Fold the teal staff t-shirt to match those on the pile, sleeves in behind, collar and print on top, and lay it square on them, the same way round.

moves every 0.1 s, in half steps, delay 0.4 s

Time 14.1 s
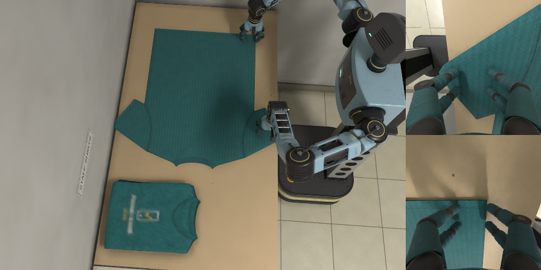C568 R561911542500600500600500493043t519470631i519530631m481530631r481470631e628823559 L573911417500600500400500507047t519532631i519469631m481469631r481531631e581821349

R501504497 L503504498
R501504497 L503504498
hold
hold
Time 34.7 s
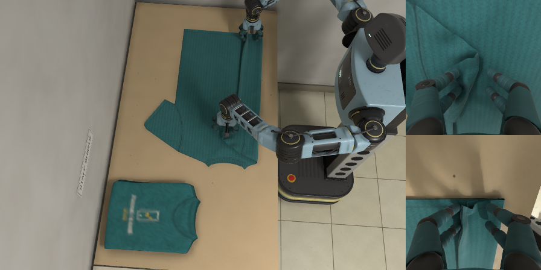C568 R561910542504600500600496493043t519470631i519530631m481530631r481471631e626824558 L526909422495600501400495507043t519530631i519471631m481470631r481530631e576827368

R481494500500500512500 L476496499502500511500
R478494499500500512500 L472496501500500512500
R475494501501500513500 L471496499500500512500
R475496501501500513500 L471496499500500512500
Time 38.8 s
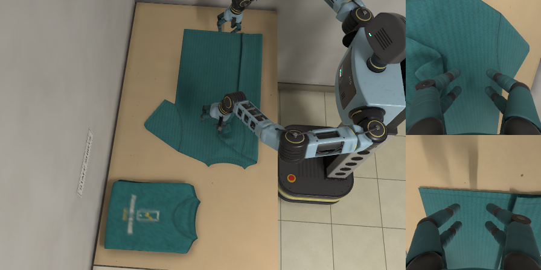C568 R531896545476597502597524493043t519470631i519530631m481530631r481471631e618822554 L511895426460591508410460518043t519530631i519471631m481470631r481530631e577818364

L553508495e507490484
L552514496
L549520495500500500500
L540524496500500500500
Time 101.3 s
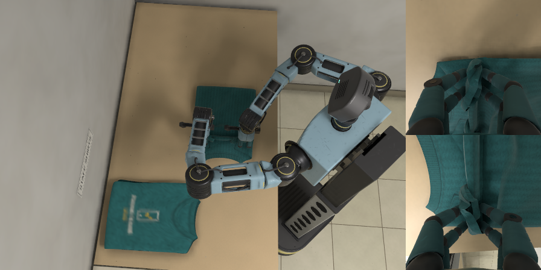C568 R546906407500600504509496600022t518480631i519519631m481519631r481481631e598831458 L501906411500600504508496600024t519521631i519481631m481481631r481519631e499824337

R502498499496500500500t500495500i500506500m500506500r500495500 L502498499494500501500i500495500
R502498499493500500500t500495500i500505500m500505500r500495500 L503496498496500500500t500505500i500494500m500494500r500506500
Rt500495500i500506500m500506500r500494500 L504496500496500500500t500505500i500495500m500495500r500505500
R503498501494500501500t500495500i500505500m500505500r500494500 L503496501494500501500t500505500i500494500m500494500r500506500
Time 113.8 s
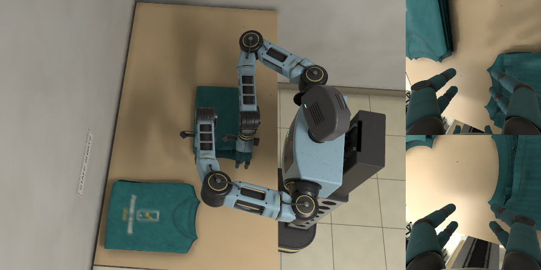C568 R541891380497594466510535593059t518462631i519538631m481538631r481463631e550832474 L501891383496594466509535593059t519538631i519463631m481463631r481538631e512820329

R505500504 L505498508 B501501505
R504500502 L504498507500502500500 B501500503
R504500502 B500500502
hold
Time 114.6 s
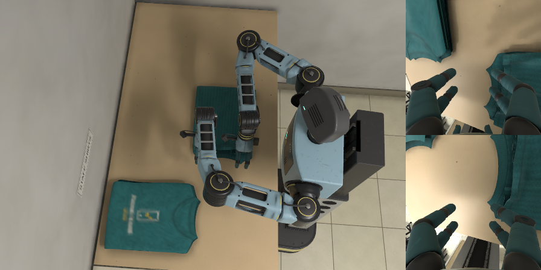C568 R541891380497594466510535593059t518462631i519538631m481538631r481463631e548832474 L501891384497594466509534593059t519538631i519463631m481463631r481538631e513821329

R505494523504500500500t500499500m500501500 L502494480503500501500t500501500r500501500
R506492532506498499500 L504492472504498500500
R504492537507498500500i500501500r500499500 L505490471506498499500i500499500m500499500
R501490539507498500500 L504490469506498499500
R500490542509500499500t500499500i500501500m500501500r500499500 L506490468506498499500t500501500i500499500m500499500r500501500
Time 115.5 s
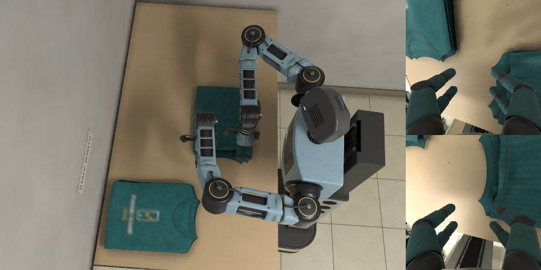C568 R542890387497595469509531595061t518461631i519538631m481538631r481462631e552830479 L502890379497595469509531595061t519539631i519462631m481462631r481538631e512819322

R487492548512498500500 L523492476507498500500
R482494551513498499500 L527492479506498499500
R475494554513500499500 L535494481508498497500
R464494556513500499500 L542494481508500497500
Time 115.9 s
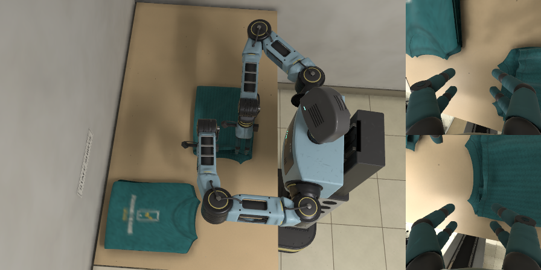C568 R541888396498597475508525596062t518461631i519539631m481539631r481461631e558827484 L504888373498596473508527596062t519539631i519461631m481461631r481539631e512818313

R454494555513500499500 L549494481509500499500
R447494552513500499500 L552494482509500499500
R442496543514500500500e491488496 L555496482509500499500
R440496533513500501500e478488488 L557498486508500497500
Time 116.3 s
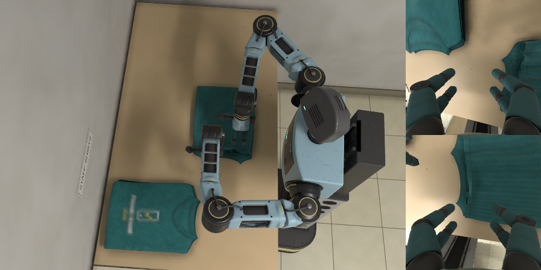C568 R538887405499598482508519598062t518461631i519539631m481539631r481461631e563826487 L508887369498598478508522597062t519539631i519461631m481461631r481539631e512817307

R438500518512500500500e468490480 L559500492508500497500
R436502507510500501500 L559502501508500497500
R434504496507500500500 L559504511508500497500
R432504489507500500500 L559506520508500497500
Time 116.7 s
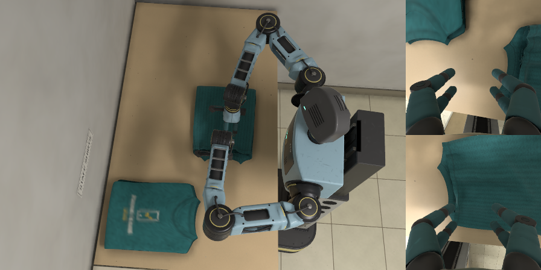C568 R529886415500599489508511599062t518461631i519539631m481539631r481461631e564824488 L517886366498599484508516598062t519539631i519461631m481461631r481539631e513817300

R436506481506500501500 L557508528508500497500
R443508477507500503500 L553508533509500499500
R458508474507500503500 L546508535
R469508472 L538510535506500499500
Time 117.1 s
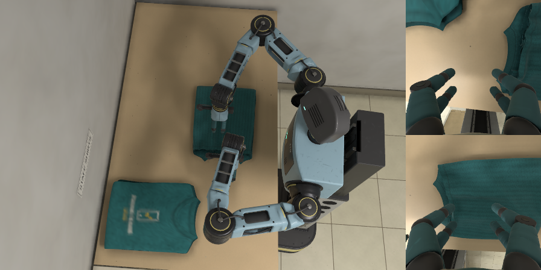C568 R517887418500600495508505600062t518461631i519539631m481539631r481461631e558823484 L527886366499599489508511599062t519539631i519461631m481461631r481539631e513817299

R478510469 L531510538506500499500
R483510466 L526510538506500499500
R488510462 L524510539504500500500
R490510461 L524510539504500500500
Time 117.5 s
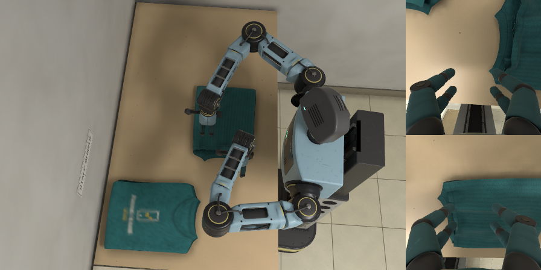C568 R506888414501600499508501600062t518461631i519539631m481539631r481461631e549823477 L537888372499600493508507599062t519539631i519461631m481461631r481539631e512819305

R492510460 L520510539504500500500
R492510460 L517510539504500500500
R492510460 L514510538504500500500
R495508461 L513510536
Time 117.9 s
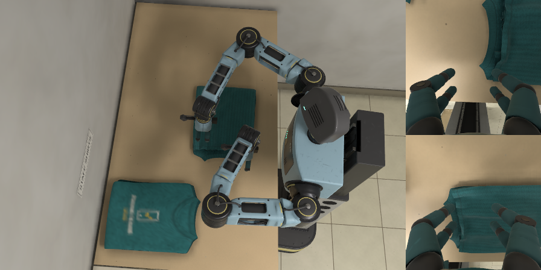C568 R502890409500600500508500600062t518461631i519539631m481539631r481461631e545824471 L542890379500600496508504600062t519539631i519461631m481461631r481539631e511821313

R496508463 L511508533504500500500
R496508467 L509508530
R498504478
R501502490 L504502507
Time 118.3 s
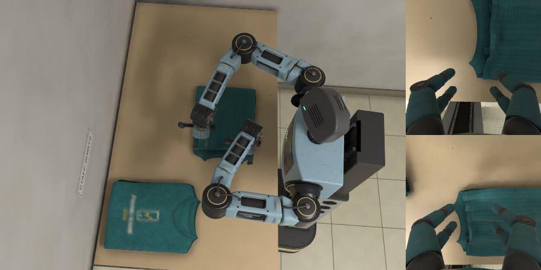C568 R500892402500600500508500600062t518461631i519539631m481539631r481461631e541826466 L545892386500600498508502600062t519539631i519461631m481461631r481539631e512823320

hold
L503500501501500502500
hold
hold
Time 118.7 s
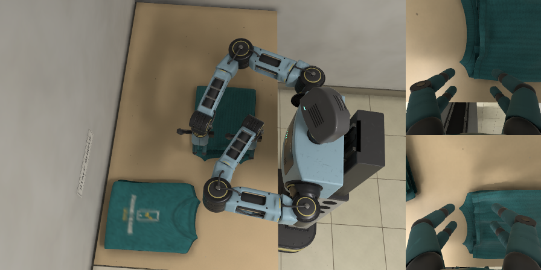C568 R499894396500600500508500600062t518461631i519539631m481539631r481461631e538827461 L546893392501600499508501600062t519539631i519461631m481461631r481539631e513825325

hold
hold
R501498497 L501500497
hold
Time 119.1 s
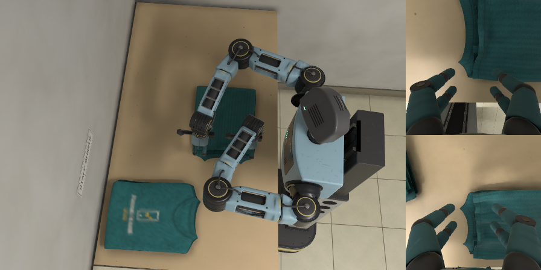C568 R499894396500600500508500600062t518461631i519539631m481539631r481461631e538827461 L546894392500600500508500600062t519539631i519461631m481461631r481539631e513825325

R502498496 L501500497
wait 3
R502504499502500499500 L502504499
R501510502 L503508501502500499500
R501516502503500501500 L503514501504500500500
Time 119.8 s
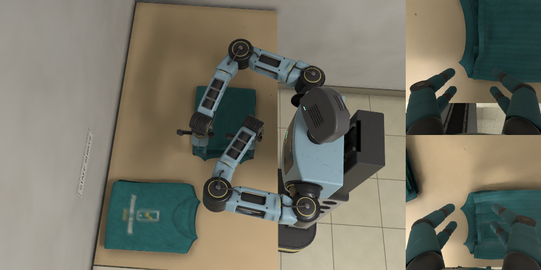C568 R499893396500600500508500600062t518461631i519539631m481539631r481461631e538827461 L546894392500600500508500600062t519539631i519461631m481461631r481539631e513825325

R502518503503500501500t500501500i500499500m500498500r500501500 L504516502t500499500i500502500m500502500r500498500
R504520502504500500500m500499500 L506520501504500500500i500501500m500501500r500499500
R504522502504500500500 L506522501504500500500i500502500m500502500r500498500e501504502
R504524502506500501500t500504500i500493500m500494500r500507500 L506524501504500500500i500501500m500501500r500499500e501504502
R504524502506500501500t500501500i500499500m500499500r500501500 L504524502506500501500t500499500i500502500m500502500r500498500e501508502
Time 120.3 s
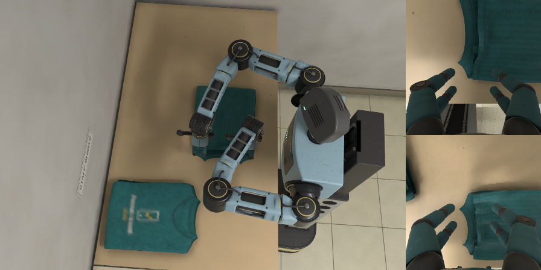C568 R499895396500600501508499600062t518461631i519539631m481539631r481461631e538827460 L546895392500600501508499600062t519539631i519461631m481461631r481539631e513825325

R504526502504500500500t500504499i500494499m500493499r500506499e496506490 L505526504506500501500i500501500m500501500r500499500
R503526505504500500500t501500500i500501500m500501500r500499500e494506487 L505526504506500499500i500501500m500501500r500499500
R503524505504500500500t500499500 L505524504506500499500t500499500
R502524503506500501500t500499500i500502500m500502500r500498500 L506524501i500501500m500501500r500499500
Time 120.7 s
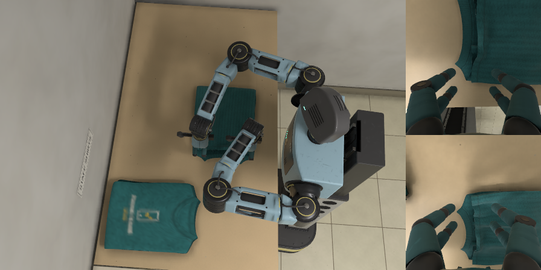C568 R499899397500600503508497600060t518462631i519538631m481538631r481462631e537829459 L547899393501600503508497600060t519539631i519462631m481462631r481538631e513826325

R502522503506500501500m500501500 L506522501506500501500t500496500i500507500m500507500r500493500
R504520502504500500500 L504520502t500499500i500501500m500501500r500499500
R504516502 L504516502504500500500t500499500
R503514501503500501500 L503514501
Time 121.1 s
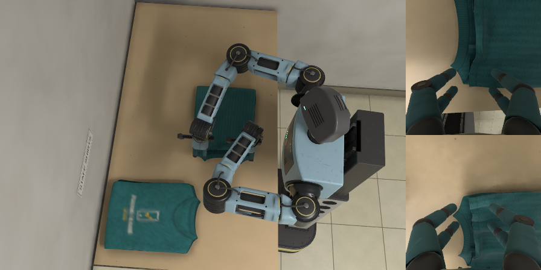C568 R500904398501600506508494599055t519464631i519535631m481535631r481465631e537830458 L547904394501600506508493599059t519538631i519463631m481463631r481537631e513829325

hold
L502504499
hold
hold
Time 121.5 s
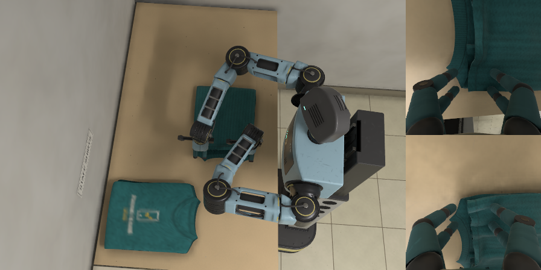C568 R500908398501600509508491599057t519464631i519536631m481536631r481464631e536831457 L548908394501600509508491599054t519536631i519465631m481465631r481535631e513831325

R503500501
R501502502 L502502499
R501506502 L502504499
R502506499 L503506501
R502506499 L503506501
R502506499
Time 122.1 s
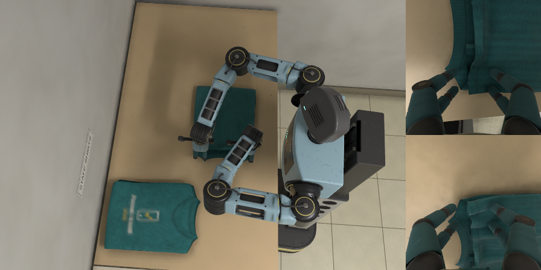C568 R500909398501600510508490599057t519464631i519536631m481536631r481464631e536832456 L548909395501600510508490599055t519536631i519464631m481464631r481536631e513832325

R503506501 L502504499
R503508501 L502504499
R503508501 L502504499
R500508500 L502504499
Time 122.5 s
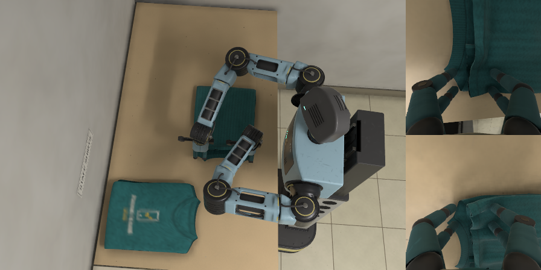C568 R500910399501600510508490599057t519464631i519536631m481536631r481464631e536832456 L548910395501600510508490599055t519536631i519464631m481464631r481536631e513832325

L500504500
L500504500
Ri500499500
hold
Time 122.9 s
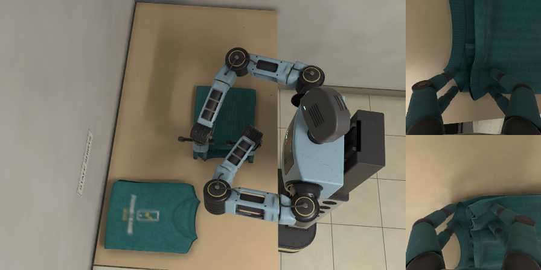C568 R500911399501600510508490599056t519464631i519536631m481536631r481464631e536833456 L548911395501600510508490599055t519536631i519464631m481464631r481536631e513833325

L500502500
L500504500
Rm500500501r500500501 Lt500501500
hold
Lt500501501
hold
Lr500500501
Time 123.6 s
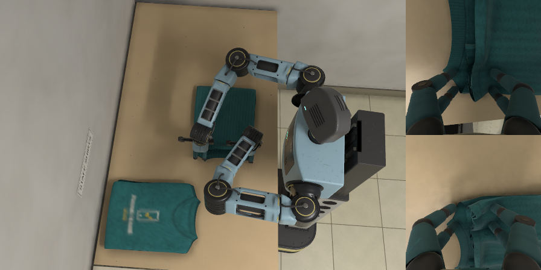C568 R500912399501600510508490599056t519464631i519536631m481536631r481464631e536833456 L548911395501600510508490599056t519536631i519464631m481464631r481536631e513833325

Ri500499501m500499500
Rt500503500i500496500m500496499r500504500 Lt500497500i500505500m500505500r500494500
Rt500508499i500487498m500488498r500513498 Lt500490498i500516498m500516498r500484498
Rt500503500i500495499m500495499r500505499 L500504500t500483496i500526494m500526494r500474494
Rt500509499i500485498m500486498r500514498 Lt500484496
R503504498t500502500i500496500m500496500r500503500 Lt500489498i500513497m500513497r500486496
R503504498500500500500t500507499i500489499m500489499r500509499 Lt500495500i500503500m500503500r500495499
Rt500507499i500489498m500489498r500510498 L502504499t500498502i500498503m500498503r500501502
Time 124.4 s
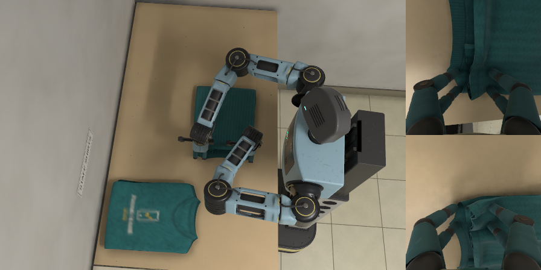C568 R500912399501600510508490599047t519468630i519532631m481532631r481469630e536833456 L548911395501600510508490599043t519531631i519472630m481472631r481529631e513833326

Rt500505500i500492499m500492499r500506499 Lt500500502i500496503m500497503r500502503
Ri500495500m500495500r500503501 Lm500497502r500503502
R501506497i500498501m500498501 L501504497i500498502r500502502
Rm500499500r500499501 Li500498501m500498500r500503501
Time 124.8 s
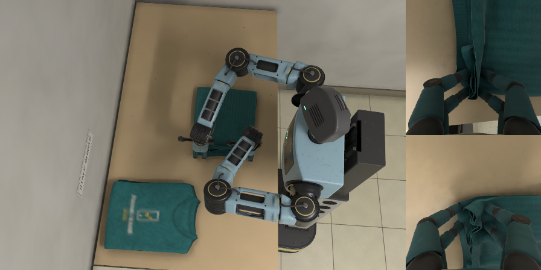C568 R500912399501599510508490599036t519474630i519526630m481526630r481476630e536833456 L548912395501600510508490599015t519519629i519487627m481487627r481514627e513833326

Rt500498501i500501501m500502501r500496501 Lt500504501i500494501m500494501r500507502
Rt500495501i500504501m500505501r500492501 Lt500508501i500490501m500490501r500511502
Rt500495501i500505501m500506501r500492501 Lt500509501i500490501m500489501r500512502
R502504499t500496501i500505501m500506501r500492501 Lt500509501i500490501r500512501
Rt500497500i500505501m500505501r500493501 Lt500508501i500491501r500510501
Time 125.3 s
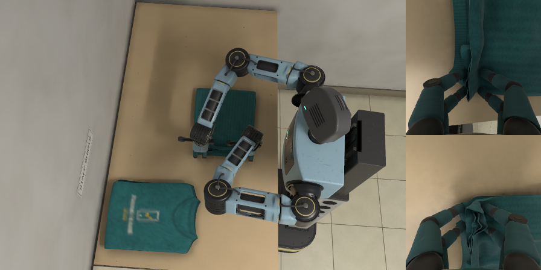C568 R500912399501599511508489599030t519477630i519523630m481523630r481480630e536833456 L548912395501599510508490599020t519519630i519483630m481483630r481516629e513833326

R503506501t500497500i500505501m500505501 Li500491501r500508501
Ri500505501r500495501 Lt500505501r500506501
Rt500503500i500496500m500497500r500504500 Lt500498500i500502500m500504500r500496500
Rt500510498i500486497m500487497r500513497 Lt500491498i500513497m500513497r500486497
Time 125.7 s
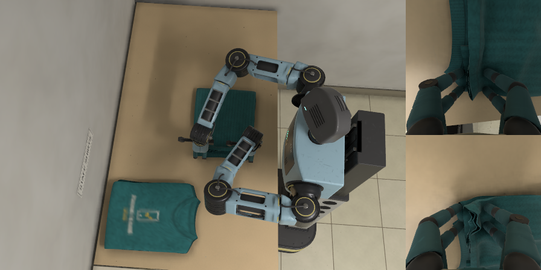C568 R500912399501599510508489599037t519472631i519526631m481526631r481474631e536833456 L548912395501599510508490599034t519526631i519476630m481473631r481526631e513833325

Rt500517496i500477493m500477493r500523493 Lt500485496i500522494m500522494r500476493
Rt500517495i500475491m500475491r500524491 Lt500484495i500523492m500522492r500476491
R501504497t500512496i500480493m500481493r500517494 Lt500486496i500518493m500518493r500480493
Rt500505499i500491498m500492498r500507499 Lt500493500i500506499m500507499r500492499
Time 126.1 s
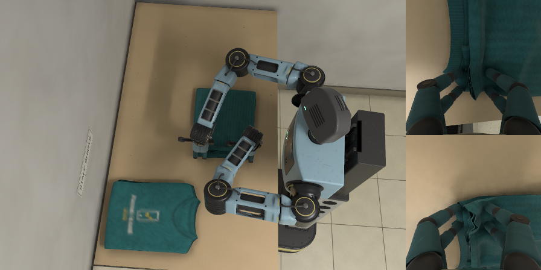C568 R500912399501599510508490599038t519472631i519527631m481527631r481473631e536833456 L548912395501600510508490599037t519528631i519475630m481474631r481528631e513833326

R501504497t500501501i500496500m500496500r500502501 L501504497t500498501i500499502m500502501r500498501
Rt500499502i500499502m500499502r500499502 Lt500500502i500497503m500500502r500500502
Ri500500501m500500501r500499501 Lm500499501r500501501
Rt500499501i500501501m500501501r500498501 Lt500501501i500497502m500498501r500502501
